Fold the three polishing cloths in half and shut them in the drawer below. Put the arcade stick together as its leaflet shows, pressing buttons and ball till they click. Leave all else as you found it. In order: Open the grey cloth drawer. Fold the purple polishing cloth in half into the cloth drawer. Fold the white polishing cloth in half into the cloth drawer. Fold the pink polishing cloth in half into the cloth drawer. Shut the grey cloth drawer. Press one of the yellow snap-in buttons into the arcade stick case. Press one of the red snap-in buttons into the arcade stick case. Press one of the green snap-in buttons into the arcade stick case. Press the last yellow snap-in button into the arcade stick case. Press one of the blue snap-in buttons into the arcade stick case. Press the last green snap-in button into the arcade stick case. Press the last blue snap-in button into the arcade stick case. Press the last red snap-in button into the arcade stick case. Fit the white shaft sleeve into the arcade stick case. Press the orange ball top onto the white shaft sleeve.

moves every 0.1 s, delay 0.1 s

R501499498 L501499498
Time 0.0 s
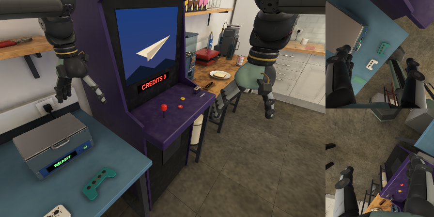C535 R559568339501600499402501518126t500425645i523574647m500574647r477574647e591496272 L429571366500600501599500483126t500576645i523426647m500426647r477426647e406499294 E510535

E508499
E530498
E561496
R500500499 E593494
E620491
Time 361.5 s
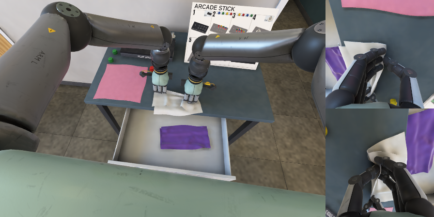C560 R534662355500600500485500401000t500492645i523497644m500509649r477496645e580550310 L498661369500600500515500599000t500516643i523505644m500500646r477504645e445552330 E508560

R502499509
R502499507
hold
R500499500
hold
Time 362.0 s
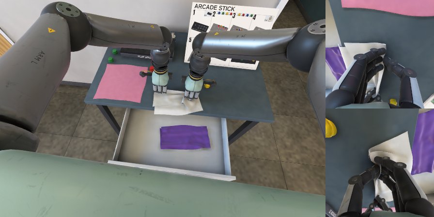C560 R535662359500600500485500401000t500492645i523497644m500509649r477496645e577551311 L498661369501600500515500599000t500516643i523505644m500500646r477505644e445552330 E508560

hold
Lt500496499
Rt500507496i500504501m500493496r500504500 Lt500499500i500494501m500499499r500494501
Rt500492499i500516502m500507498r500519502 Lt500508502i500480503m500485501r500484502
Rt500479500i500529502m500517498r500532502 Lt500515502i500468502m500476500r500473502
Rt500475500i500523501m500515498r500526501 Lt500516502i500475501m500479500r500471501
Ri500518500m500517499r500517500 Lt500511501i500483500m500483500
Rt500490500i500512500r500510500 Li500490500m500488500r500487500
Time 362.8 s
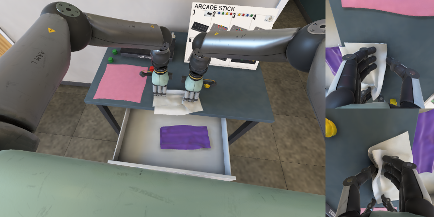C560 R535662359500600500485500401025t500478645i523519646m500520647r477521647e577551311 L498661369501600500515500599027t500526645i523479647m500481647r477482646e445552330 E508560

hold
Li500497500
hold
hold
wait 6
R500498500 L500499500
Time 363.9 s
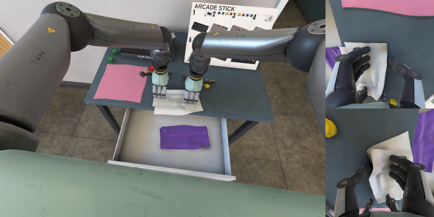C560 R535662359500600500485500401045t500468645i523530646m500531646r477530647e577551311 L498661369501600500515500599045t500532645i523470647m500469647r477469646e445552330 E508560

R500497502 L500498502
R501496504 L500496503
R502495505 L500495505
R502492503 L500492504
R502488501 L500489501
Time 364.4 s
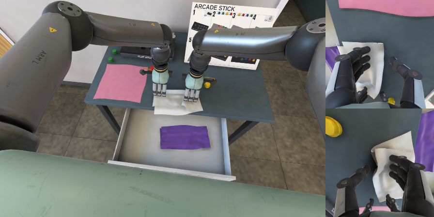C560 R535660361500600500485500401045t500468645i523530646m500531646r477530647e576550311 L498659371500600500514500599045t500532645i523470647m500469647r477469646e447551330 E508560

R503485500 L500487500
R503485498 L499486499
R503485499 L498485500
R503485500 L498486500
R502487499 L499488499e503490500
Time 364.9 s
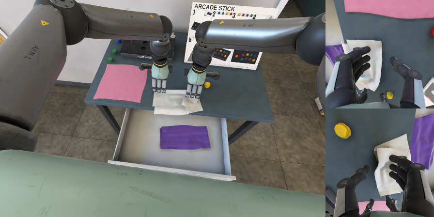C560 R537653362500600500485500401045t500468645i523530646m500531646r477530647e579546311 L498653372501600500515499599045t500532645i523470647m500469647r477469646e445548330 E508560

R502488499 L500488499e503491500
R502489499 L499489500
R502492498 L499492500
R501495499 L500495499
hold
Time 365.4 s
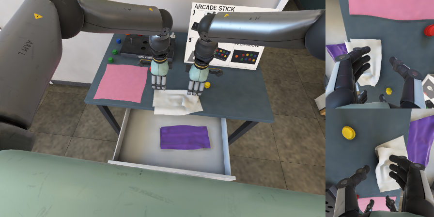C560 R538648362500600500485500401045t500468645i523530646m500531646r477530647e580542310 L498648372501600500515500599045t500532645i523470647m500469647r477469646e444544330 E508560

L499499499
hold
R500499498 Lt500501500i500499500m500499500r500499500
R500500497 L500500495501500500500t500505500i500495500m500496500r500496500
R501501496499499500500 L499500491503500500500t500508500i500492500m500492500r500492500
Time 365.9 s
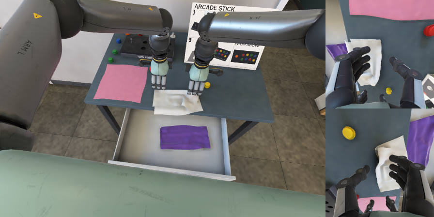C560 R538648362500600500485500401045t500468645i523530646m500531646r477530647e580542310 L498648372500600500515500599046t500532645i523469647m500469647r477469646e444544330 E508560

R502502494 L498500487506500499500t500511500i500489500m500490500r500490500
R503502492498500500500 L497500484507500499500t500512500i500489500m500488500r500488500
R503503491 L497500481508500499500t500512500i500489500m500489500r500489500
R504505490498500500500 L498500479509500499500t500508500
R504506489497500501500 L498501476510500499500
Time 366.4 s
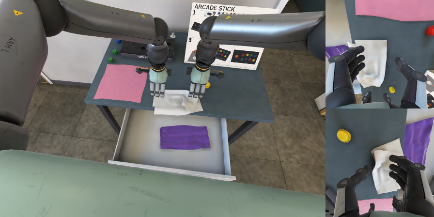C560 R540650358500600497486497401045t500468645i523530646m500531646r477530647e582543310 L497649363502599515514485598076t500547645i523454647m500454647r477454646e434542330 E508560

R504506487496500501500 L497501473511500498500
R505507486496500500500 L496503471513500498500
R505507486496500500500 L496505471514500498500
R506507485496500501500 L497509473514500498500
R506508485496500501500 L498515477514500498500e509512502
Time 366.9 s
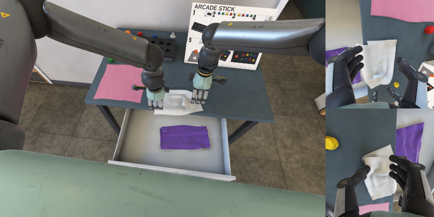C560 R542654352499599490486490402045t500468645i523530646m500531646r477530647e585545309 L495650351506593536513464592079t500549645i523452647m500452647r477452646e429543329 E508560

R506509486496500501500 L499517481514500499500e515517502
R506508487496500500500 L498517482514500499500e516522503
R504507489497500500500 L498515483513501498500e515522501
R502508491 L498514485511501498500e516521500
R501508495e497503501 L498511488510500499500e517522498
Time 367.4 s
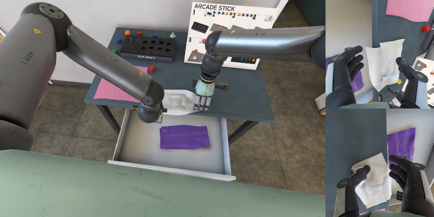C560 R545658345498599483486483402045t500468645i523530646m500531646r477530647e587548308 L494659341509581558512441580079t500549645i523452647m500452647r477452646e435552330 E508560

R501509497 L499510488509499499500e517524498
R500507498 L500508490507500499500
R500507498 L500507492506500500500
R500504499 L499505494505500500500
R500502499 L500503494503500500500
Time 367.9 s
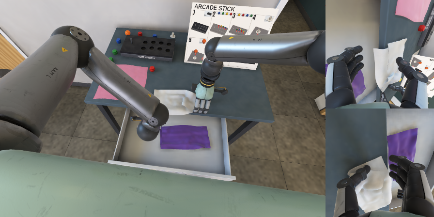C560 R545663344498599483486483402045t500468645i523530646m500531646r477530647e587550308 L494664337511572568511431571079t500549645i523452647m500452647r477452646e443564329 E508560

L500501496502500500500
R500501499
hold
R500501498
Rt500498501
R500501496
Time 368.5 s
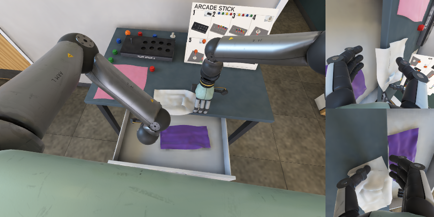C560 R545663345498599484486484402044t500469644i523530646m500531646r477530647e587551308 L494665336511570570511429570079t500549645i523452647m500452647r477452646e445568328 E508560

R500501493
R500501491
R500502489
R501502488
R501502487498500500500t500504500
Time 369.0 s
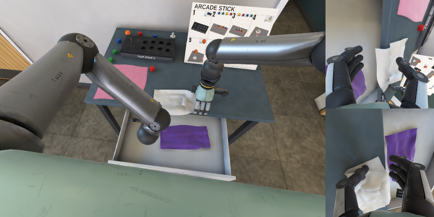C560 R545663341498599485486485402050t500463645i523530646m500531646r477530647e590550307 L494665336511570570511429570079t500549645i523452647m500452647r477452646e445569328 E508560

R501502488t500505500
R501502488t500506500
R501502488t500507499
R500502488t500508499
R500502488
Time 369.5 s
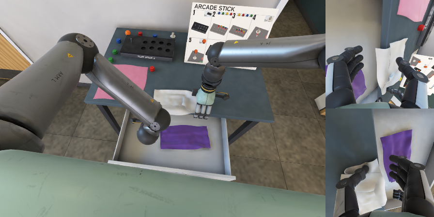C560 R545663337498599484486484402047t500466645i523530646m500531646r477530647e592550306 L494665336511571570511429570079t500549645i523452647m500452647r477452646e445569328 E508560

R501502489t500507499
R501502489
R500501489
R500501492
hold
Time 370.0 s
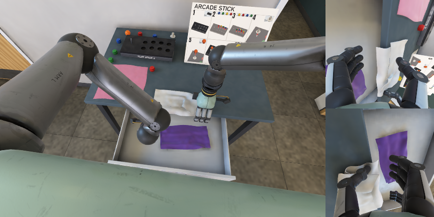C560 R545663333498599484486484402043t500470645i523530646m500531646r477530647e594550305 L494665336511571570511429570079t500549645i523452647m500452647r477452646e445569328 E508560

hold
Rt500502500
R500499497500500500500t500498500i500503500m500503500r500503500
R500495497502500500500t500493500i500506500m500506500r500507500
R500489498504500499500t500488500i500510500m500509500r500510500
R499485498506500499500t500486500i500511500m500511500r500511500
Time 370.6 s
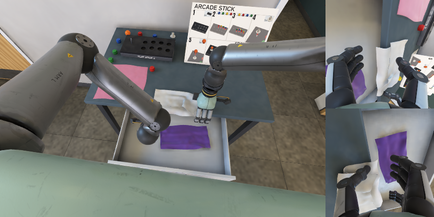C560 R545661333498599487486486402053t500465645i523536646m500536646r477536647e596549305 L494665336511571570511429570079t500549645i523452647m500452647r477452646e445568328 E508560

R499486498508500499500t500486500i500512500m500512500r500512500
R499491498510500499500t500489500i500509500
R498497497512500498500t500493500
R498500496514501497500
R498500496515500497500
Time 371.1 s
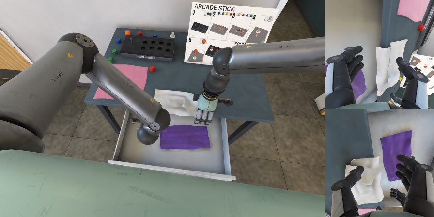C560 R545657332501600504486505401078t500451645i523547647m500547646r477547647e600546302 L494665336511571570511429570079t500549645i523452647m500452647r477452646e445568328 E508560

R497499496516500498500e502499499
R497500496516500498500
R498501496516500498500
R498504496516500498500
R499507495516500498500
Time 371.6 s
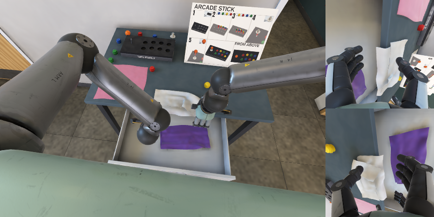C560 R544659331505593537487537408079t500450645i523548647m500547646r477548647e601548302 L494665336511570570511429570079t500549645i523452647m500452647r477452646e445569328 E508560

R498508494515500497500
R498509494515501497500
R499508495515501498500e493527501
R500507496514500498500e498530497
R500506496512500498500
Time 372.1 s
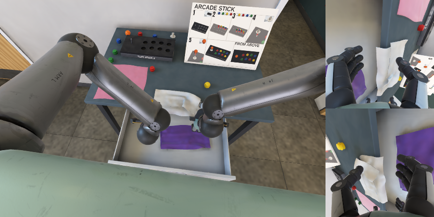C560 R543662330509581558488559420079t500450645i523548647m500547646r477548647e597557304 L494665336511571570511429570079t500549645i523452647m500452647r477452646e445568328 E508560

R499506496509500498500
R499504497507500499500
R498502498506500500500
R499501498504500500500
hold
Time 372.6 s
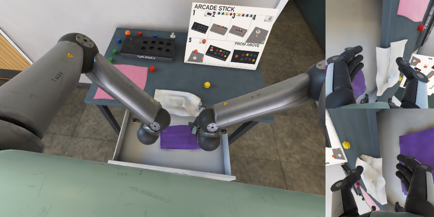C560 R543665329510571570490570430079t500450645i523548647m500547646r477548647e594567303 L494665336511571570511429570079t500549645i523452647m500452647r477452646e445568328 E508560

hold
R499499498
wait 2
Rt500505500i500496500m500496500r500497500 Lt500496500i500503500m500503500r500504500
Rt500509500i500493500m500492500r500493500 Lt500494500i500505500m500505500r500505500
Rt500512500i500490500m500489500r500490500 Lr500505500
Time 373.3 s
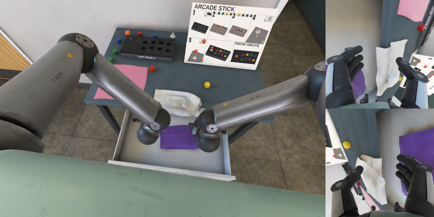C560 R543665329510571570490571430078t500451645i523547647m500547646r477547647e594568303 L494665336511570570511429570079t500549645i523452647m500452647r477453646e445568328 E508560

Rt500510500i500489500m500489500r500489500 Lt500497500i500505500m500505500r500505500
Rt500510500i500488500m500489500r500489500
Rt500510500i500488500m500488500r500488500 Li500501500m500501500r500501500
Rt500510500i500495500m500495500r500495500 Lt500494500i500502500m500502500r500503500
Rt500505500i500495500m500495500r500495500 Lt500499500i500501500m500501500r500501500
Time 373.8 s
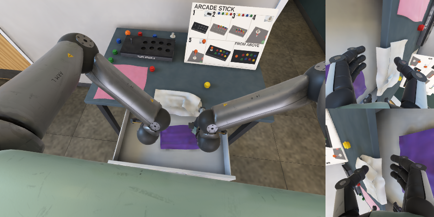C560 R543665329510571570490571430048t500465645i523532647m500531646r477532647e594568303 L494665336511570570511429570068t500544645i523458647m500458647r477459646e445568328 E508560

Rt500501500i500499500m500500501r500499500 Lt500497500i500502500m500502500r500502500
Rt500505499i500496499m500496500r500495499 Lt500501500i500501500m500501500r500499500
Rt500501500i500499500m500499500r500498500
Rt500504499i500498499m500498499r500498499
Rt500509498i500495499m500495499r500495499
Rt500501500i500500501m500499500r500499500
R499499500t500498501i500500501m500501501r500501501 L500499499
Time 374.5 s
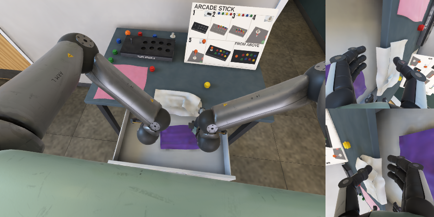C560 R543665329510571570490571430033t500474644i523526646m500525646r477525646e594568303 L494665336511570570511429570065t500542645i523460647m500460647r477459646e445568328 E508560

R499500501499500500500 L499500500
R499500502498500500500 L499501502
R499500503498500500500 L500502504
R500500504497500500500 L500503504
R500501505497500500500e501489502 L500503504e496495502
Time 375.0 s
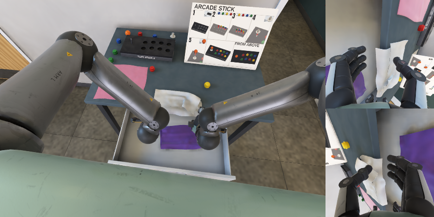C560 R543666330510572568490569429035t500473645i523526647m500526647r477526647e593565304 L494666338511570570511429570065t500542645i523460647m500460647r477459646e445567328 E508560

R500501506497500500500e504493499 L500503505e494496502
R500501506496500501500e507494498 L500503506e494495501
R500500507496500501500e508494497 L501502506e495495502
R500499508496500501500e508496497 L501501506e495494501
R500498508496500501500e508497497 L501500506e495494501
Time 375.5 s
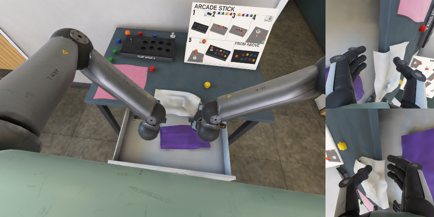C560 R544667334510577563489564424036t500472645i523526647m500526647r477526647e596562304 L494668341511570570511429570065t500542645i523460647m500460647r477459646e442566329 E508560

R501498508497500501500e508498496 L501499507e495495501
R501498508497500500500e507498497 L501499507e496496502
R501498508497500500500 L501499507e497495501
R500500505497500501500 L501499506e495496502
R500503502 L501499505e495498501
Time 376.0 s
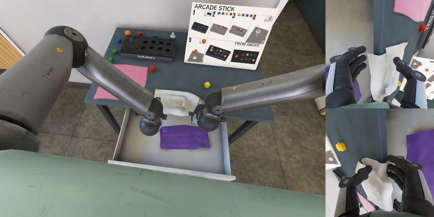C560 R544667339509581558488558420036t500472645i523526647m500526647r477526647e599560302 L494668346510570570511429570065t500542645i523460647m500460647r477459646e438564329 E508560

R500504500 L500499503e494500500
R500503499 L500499502e493501500
R499502499 L500500501e495501500
hold
hold
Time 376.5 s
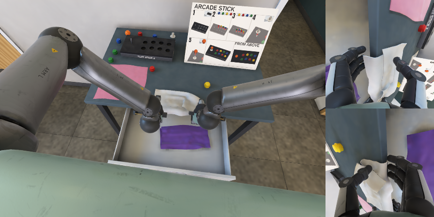C560 R544669340508582557488557419036t500472645i523526647m500526647r477526647e599561302 L495669348511570570511429570065t500542645i523460647m500460647r477459646e436565328 E508560

hold
R500500499 L500496498t500497500i500503500m500503500r500504500
L500494496t500495500i500505500m500505500r500505500
R500501499 L500493496i500505500m500505500r500505500
L499493496t500495500i500505500m500505500r500505500
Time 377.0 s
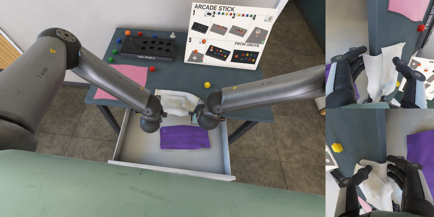C560 R544669340508582557488557419036t500472645i523526647m500526647r477526647e599561302 L495667348511570570511429570059t500540645i523463647m500463647r477463646e435565328 E508560

R499500497 L499493497t500495500i500505500m500505500r500505500
R499500495 L500493497t500495500i500505500m500505500r500505500
R499500495t500501500 L500493497t500495500i500505500m500505500r500505500
R499500494 L500493496t500495500i500505500m500505500r500505500
R499499494 L499494496t500494500i500506500m500505500r500505500
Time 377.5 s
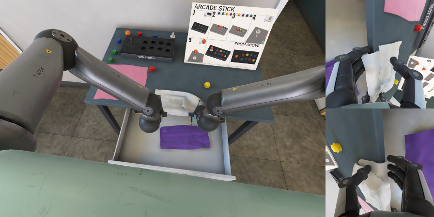C560 R544669338508582557488558419037t500471645i523526647m500526647r477526647e599562302 L494664346511570570511429570046t500533645i523469647m500470647r477469646e433566328 E508560

R499499494t500503500 L500495497t500494500i500506500m500505500r500505500
R499500495t500503499 L500497497t500494500i500506500m500505500r500505500
R499500495t500503499 L500498497t500494500i500506500m500505500r500505500
R499500494 L500499497t500494500i500506500m500505500r500505500
R499500494t500504499 L499501496t500494500i500506500m500505500r500505500
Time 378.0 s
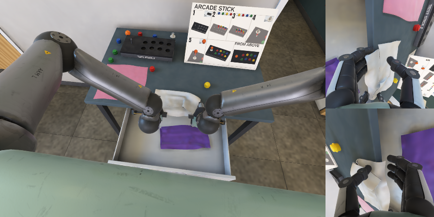C560 R543669336508582557488558419037t500471645i523526647m500526647r477526647e599562302 L494662345511570570511429570031t500525645i523478647m500477647r477477646e432567328 E508560

R499500494 L499502496t500494500i500506500m500505500r500505500
R499500494 L500501496t500494500i500506500m500505500r500505500
L500501497t500494500i500506500m500505500r500505500
Rt500504499 L500501497t500494500i500506500m500505500r500505500
L500501497t500494500i500506500m500505500r500505500
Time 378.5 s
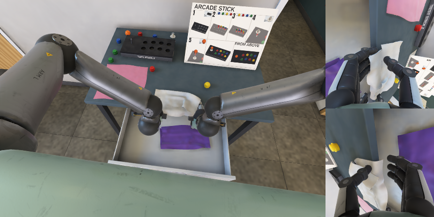C560 R543669334508582557488558419037t500471645i523526647m500526647r477526647e599563301 L494664344511570570511429570014t500516645i523487647m500485647r477484647e432569327 E508560

L500501497t500494500i500500499m500506500r500505500
Rt500505499 L500501497t500494500m500506500r500505500
L500501496t500494500m500506500r500505500
L500501496t500494500i500499500m500506500r500505500
L500501496t500494500m500506500r500505500
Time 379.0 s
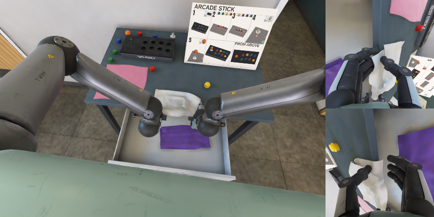C560 R543669334508582557488558419036t500472645i523526647m500526647r477526647e599563301 L494665343511570570511429570000t500510645i523487646m500491647r477491647e432570327 E508560

Lt500493499i500499500m500507499r500505500
Rt500505499 Lt500497499m500508499r500505500
Lm500504498r500505500
Lt500492497i500501500m500507497r500501499
Lt500487494i500504499m500509496r500502498
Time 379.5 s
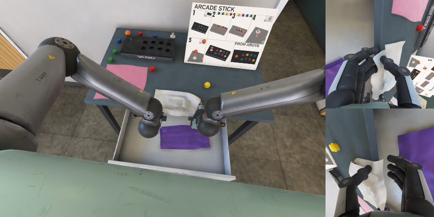C560 R543669334508582557488558419036t500472645i523526647m500526647r477526647e599563301 L494665342511570570511429570000t500509647i523487646m500492649r477498646e432571327 E508560

Rt500506499 Lr500502498
Lt500487494m500510496r500502499
Lt500487494i500502499
Lt500490496i500499500m500509496r500499500
hold
Li500499501
Lt500490495r500501500
Lt500489495i500501500m500510496
R500499500 Lt500488494i500502499m500511496
R500497502 Lt500489495i500501499
R501497505 Lt500491496i500499500m500509497
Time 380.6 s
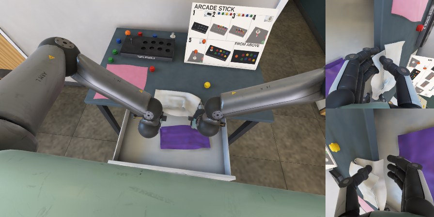C560 R543669334508582557488558419035t500473645i523526647m500526647r477526647e599563302 L494665342511570570511429570000t500508646i523490645m500491649r477498645e432571327 E508560

R501498507 Lm500510497
R501501506t500501500 Lt500490496i500499501
R500503503t500499500 Li500501500m500510496
R500503501t500498501 Lt500489495m500511496
R500504500t500496501 Lt500488494r500501499
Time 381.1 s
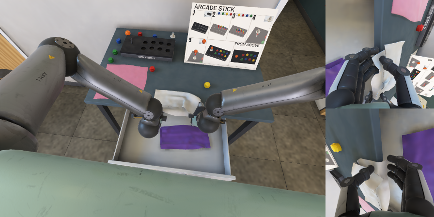C560 R544669337508582557488558419030t500478644i523526647m500526647r477526647e600562302 L494665342511570570511429570000t500508646i523489646m500491649r477499645e432571327 E508560

Rt500496502 Lt500487494i500502499r500502499
Rt500495502 Lt500486493m500512495
R500503499t500495502 Lt500485493i500502499
R500502497t500495502 Lt500485492m500513494r500502499
R499502496 Lt500484492i500502500
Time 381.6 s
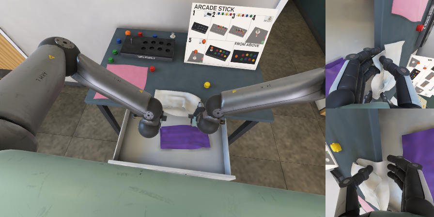C560 R544669337508581558488558420035t500474644i523526647m500526647r477526647e600563302 L494665343511570570511429569000t500507646i523492645m500490649r477500645e432571328 E508560

R499502495t500497501 Lm500514495
R499502494 Li500501500
R499501494
Rt500502500
R500501497t500504500
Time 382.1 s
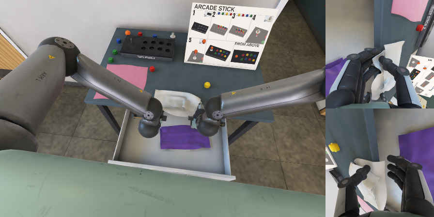C560 R543670334508582557488558419041t500467646i523526647m500526647r477526647e600564301 L494665342511570570511429570000t500506646i523493645m500489649r477501644e432571327 E508560

R500500497t500505499
Rt500507499
Rt500508499
Rt500508499
Rt500507499i500502500m500502500r500502500
R500499498t500503499i500506500m500505500r500505500
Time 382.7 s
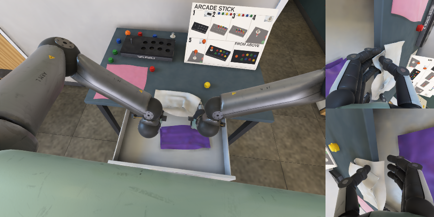C560 R543670334508582557488558419040t500469646i523526647m500526647r477526647e600564301 L494665342511570570511429570000t500506646i523493645m500489649r477501644e432571327 E508560

R500497498t500498498i500509500m500509500r500508500
R499497498500500499500t500493499i500511500m500511500r500511500
R499497499502500499500t500489499i500510500m500510500r500510500
R498499499503500500500
R499500498504500500500e496500502
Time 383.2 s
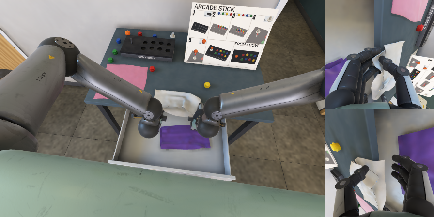C560 R543669333509580559488559420060t500461644i523539647m500539647r477539647e599564301 L494665342511570570511429570000t500506646i523493645m500489649r477501644e432571327 E508560

R499500498504500499500
R499500499504500499500t500498501
R499500499504500499500
R499500500503500500500
R499501502503500500500
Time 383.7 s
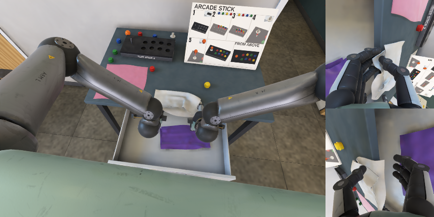C560 R543669334509576564489565425064t500458645i523540647m500540647r477540647e597565302 L494665342511570570511429570000t500506646i523493645m500489649r477501644e432571327 E508560

R500500503504500499500
R500500503504500499500
R501500503504500499500
R501500504503500500500
R500499506502500500500
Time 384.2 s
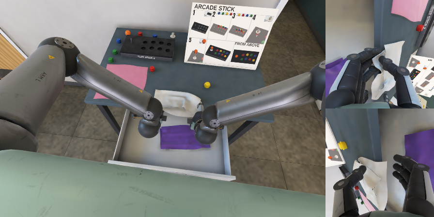C560 R543670336510572569490570429064t500458645i523540647m500540647r477540647e596566303 L494665342511570570511429570000t500506646i523493645m500489649r477501644e432571327 E508560

R500499507
R500498508501500500500
R501498507
R501499506e503497501
R500499504e505501498
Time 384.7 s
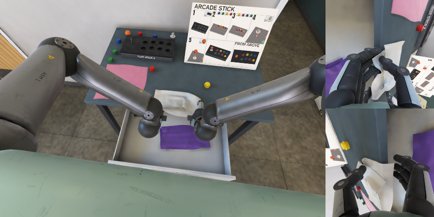C560 R544669340510570570490571430064t500458645i523540647m500540647r477540647e594563304 L494665342511570570511429569000t500506646i523493645m500489649r477501644e432571327 E508560

R501499502e505502497
R500499501e502500499
hold
hold
hold
